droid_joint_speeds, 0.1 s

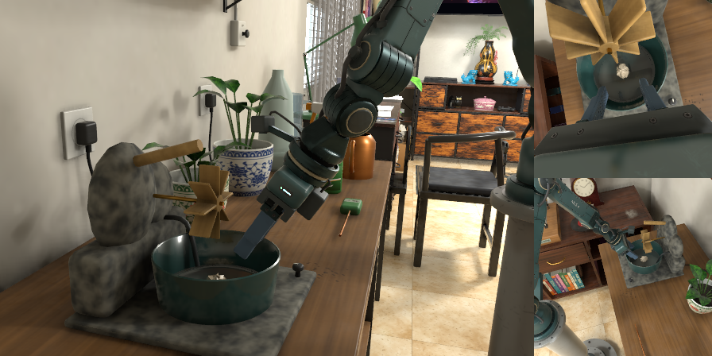R joints -42 36 122 22 -3 40, 420 239 105, 55 -1 -84, -2 -100 0, 56. Camera 231 870 363, 25 -93 -25, -96 -27 2

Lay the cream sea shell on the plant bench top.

[0.16, 0.45, -0.27, -0.07, -0.23, -0.08, 0.49]
